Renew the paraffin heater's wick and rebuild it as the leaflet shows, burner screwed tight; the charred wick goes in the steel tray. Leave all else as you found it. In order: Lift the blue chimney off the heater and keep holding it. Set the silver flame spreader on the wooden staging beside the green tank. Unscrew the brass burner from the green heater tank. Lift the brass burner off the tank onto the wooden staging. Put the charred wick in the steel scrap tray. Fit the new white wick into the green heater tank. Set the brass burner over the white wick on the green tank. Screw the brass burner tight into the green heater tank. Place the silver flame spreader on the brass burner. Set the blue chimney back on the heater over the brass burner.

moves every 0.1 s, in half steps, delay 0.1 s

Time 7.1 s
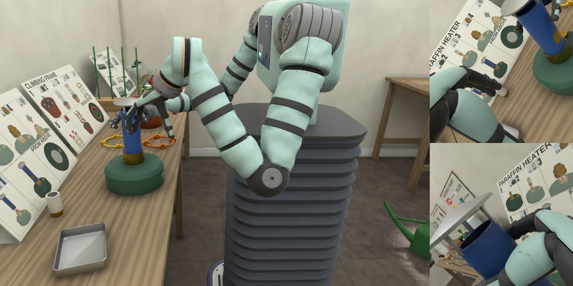C523 R441573459531504405405500469068t513499605i517579607m504579605e508573550 L464564419500600500596500471081t513510603i518411604m503410605e529575390

R507498484t500504500m500495500
Rt500504500m500495500
Rt500504500m500495500
Rt500504500m500495500
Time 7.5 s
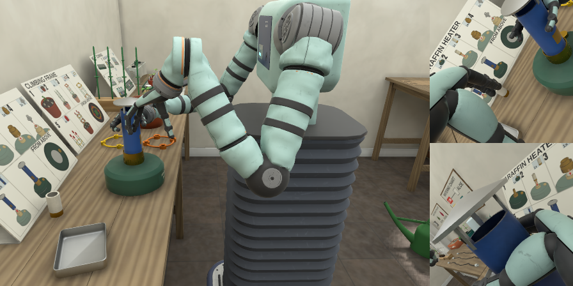C523 R442573455531504405405500469064t513504605i518587605m504573605e508573548 L464564419500600500596500471081t513510603i518411604m503410605e529575390

Rt500504500m500495500
Rm500495500
Rt500503500m500495500
Rt500503500m500495500
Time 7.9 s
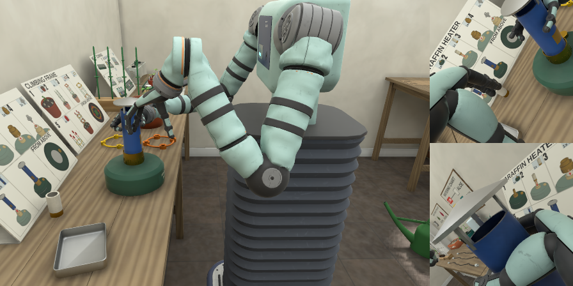C523 R442573455531504405405500469057t513508605i518587605m504567605e508573548 L464564419500600500596500471081t513510603i518411604m503410605e529575390

Rt500503500m500495500
Rt500503500m500495500
Rt500503500m500495500
Rt500498500m500495500
